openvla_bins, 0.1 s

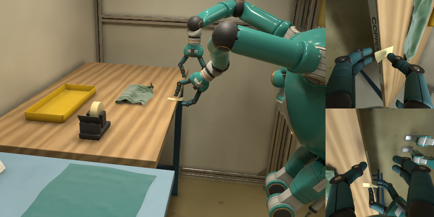R 137 -158 1619, -3 94 35, 98 10 -17, 56, tips 0 -37 146, 12 36 147, -12 36 147. L 80 -45 1508, -66 59 46, -67 -74 -2, 32, tips 0 25 145, 12 -24 146, -12 -24 147. Base. Camera 1364, 3 -93 -36

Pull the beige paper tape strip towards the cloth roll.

128 128 128 128 128 128 115 128 128 128 128 128 128 128 128 128 128 128 128 128 128 128 51 128 127 128 128 129 128 128 129 128 128 128 128
